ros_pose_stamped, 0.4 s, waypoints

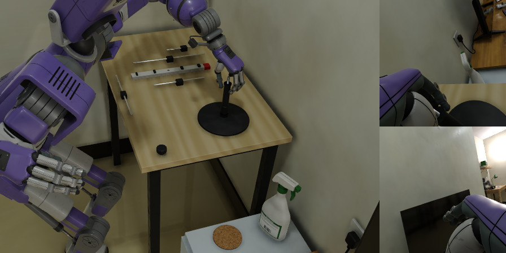R 244 -420 366, 72 42 -55, 67 -63 40, 96, tips 15 -12 123, 21 106 124, 4 106 125, -13 107 122. L 507 242 137, -1 1 -100, -93 38 1, 25, tips 15 -26 124, 24 -67 125, 6 -67 126, -10 -40 66. Base. Camera 541 -992 997, -9 76 -65, 99 16 5
right_pose: {position: {x: 0.2435, y: -0.4205, z: 0.3658}, orientation: {x: -0.768, y: -0.431, z: -0.474, w: 0.008}}
right_gripper: {position: 0.0960}
right_thumb: {thumb_x: 0.0149, thumb_y: -0.0120, thumb_z: 0.1231}
right_index: {index_x: 0.0211, index_y: 0.1056, index_z: 0.1242}
right_middle: {middle_x: 0.0039, middle_y: 0.1063, middle_z: 0.1253}
right_ring: {ring_x: -0.0125, ring_y: 0.1067, ring_z: 0.1216}
left_pose: {position: {x: 0.5074, y: 0.2420, z: 0.1367}, orientation: {x: 0.558, y: -0.830, z: -0.005, w: 0.001}}
left_gripper: {position: 0.0255}
left_thumb: {thumb_x: 0.0149, thumb_y: -0.0263, thumb_z: 0.1239}
left_index: {index_x: 0.0236, index_y: -0.0668, index_z: 0.1252}
left_middle: {middle_x: 0.0059, middle_y: -0.0668, middle_z: 0.1255}
left_ring: {ring_x: -0.0098, ring_y: -0.0402, ring_z: 0.0661}
base: {forward: 0.0000, left: 0.0000, turn_left: 0.000}

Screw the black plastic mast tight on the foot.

right_pose: {position: {x: 0.2437, y: -0.4206, z: 0.3656}, orientation: {x: -0.768, y: -0.431, z: -0.474, w: 0.008}}
left_pose: {position: {x: 0.5089, y: 0.2419, z: 0.1365}, orientation: {x: 0.846, y: -0.534, z: -0.002, w: -0.001}}
left_thumb: {thumb_x: 0.0145, thumb_y: -0.0262, thumb_z: 0.1240}
left_index: {index_x: 0.0234, index_y: -0.0673, index_z: 0.1252}
left_middle: {middle_x: 0.0057, middle_y: -0.0667, middle_z: 0.1255}
left_ring: {ring_x: -0.0098, ring_y: -0.0402, ring_z: 0.0662}
base: {forward: 0.0000, left: -0.0002, turn_left: 0.000}
